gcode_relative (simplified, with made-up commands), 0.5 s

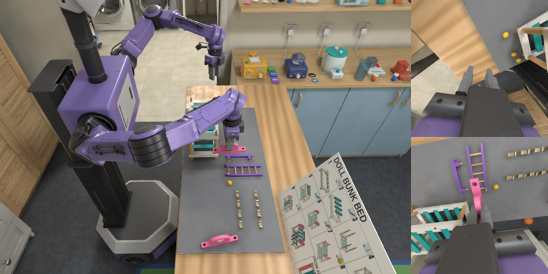R 523 -131 175, 1 0 -100, 4 -100 0, 11. L 480 320 190, 0 -1 -100, -66 -75 1, 30. Base. Camera 433 -801 926, 0 69 -72, 100 -1 -1

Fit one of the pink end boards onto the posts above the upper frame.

T1 G91 G1 X-70.7 Y48.3 Z57.6 A0.3 B0.1 C-1.5 S0.0
